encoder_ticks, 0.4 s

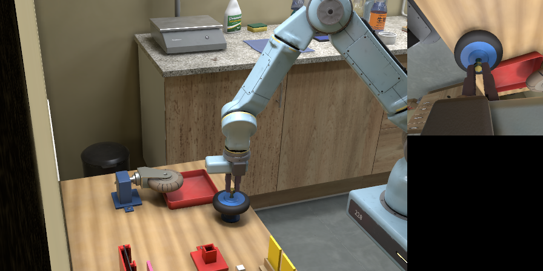R joints 34 37 13 116 -25 33 -97, 478 -188 98, 1 -1 -100, 98 -18 1, 12. Torso joints 546. Base. Camera 904 829 795, -28 -85 -45, -95 31 2
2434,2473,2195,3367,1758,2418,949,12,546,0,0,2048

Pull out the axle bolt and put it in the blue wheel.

2434,2474,2194,3367,1758,2416,950,44,546,0,0,2048
